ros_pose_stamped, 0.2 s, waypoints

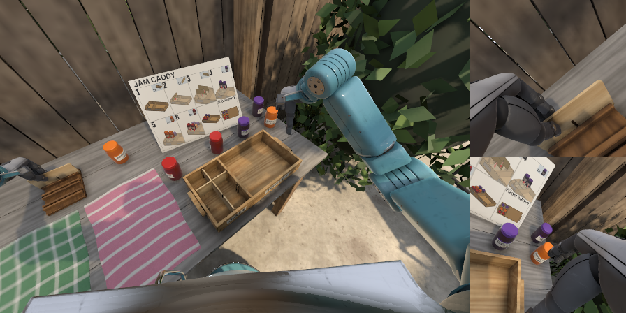R 544 -200 1033, 0 0 -100, 100 0 0, 96, tips 15 -12 123, 21 106 124, 4 106 125. L 494 660 861, 11 -3 -99, -84 -53 -8, 0, tips 15 -41 124, 22 -53 126, 4 -54 125. Base. Camera 128 -6 1396, 60 -5 -80, -8 -100 0
right_pose: {position: {x: 0.5443, y: -0.2002, z: 1.0330}, orientation: {x: 0.707, y: 0.707, z: 0.000, w: 0.000}}
right_gripper: {position: 0.0960}
right_thumb: {thumb_x: 0.0150, thumb_y: -0.0120, thumb_z: 0.1231}
right_index: {index_x: 0.0212, index_y: 0.1056, index_z: 0.1243}
right_middle: {middle_x: 0.0040, middle_y: 0.1063, middle_z: 0.1253}
left_pose: {position: {x: 0.4937, y: 0.6602, z: 0.8606}, orientation: {x: -0.874, y: 0.483, z: -0.056, w: 0.016}}
left_gripper: {position: 0.0000}
left_thumb: {thumb_x: 0.0152, thumb_y: -0.0409, thumb_z: 0.1241}
left_index: {index_x: 0.0216, index_y: -0.0533, index_z: 0.1256}
left_middle: {middle_x: 0.0042, middle_y: -0.0541, middle_z: 0.1249}
base: {forward: 0.0000, left: 0.0000, turn_left: 0.000}

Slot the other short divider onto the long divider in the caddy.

right_pose: {position: {x: 0.5442, y: -0.2002, z: 1.0328}, orientation: {x: 0.707, y: 0.707, z: 0.000, w: 0.000}}
left_pose: {position: {x: 0.4936, y: 0.6603, z: 0.8666}, orientation: {x: -0.874, y: 0.483, z: -0.057, w: 0.016}}
left_thumb: {thumb_x: 0.0193, thumb_y: -0.0729, thumb_z: 0.1071}
left_index: {index_x: 0.0187, index_y: -0.0315, index_z: 0.1140}
left_middle: {middle_x: 0.0048, middle_y: -0.0436, middle_z: 0.1193}
base: {forward: 0.0001, left: 0.0000, turn_left: 0.000}
